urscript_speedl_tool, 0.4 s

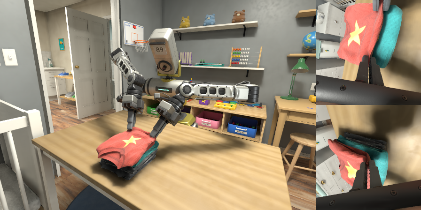R -105 262 608, -4 85 -52, 31 51 80, 7. L -8 264 546, -56 74 -38, 42 65 64, 4. Base. Camera 1143, 1 26 97, 100 -2 0

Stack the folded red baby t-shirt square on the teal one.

speedl(in_tool([-0.001, 0.014, 0.005, 0.00, 0.00, 0.00]), a=5) # right
rq_move(238) # right
speedl(in_tool([-0.001, 0.012, 0.001, 0.00, 0.00, 0.00]), a=5) # left
rq_move(246) # left
set_base([0.000, 0.000, 0.000])
